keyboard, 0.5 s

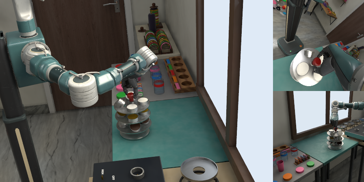R -91 741 1422, 0 100 -1, -67 1 74, 24, tips 14 20 124, 15 73 126, 6 45 64, -10 43 56, -22 42 50. Base. Camera 1745, -4 46 89, 100 9 0

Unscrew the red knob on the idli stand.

> d1 s1 e56 z3 middle 0 -1 8 ring 0 -2 9 little 1 -2 7
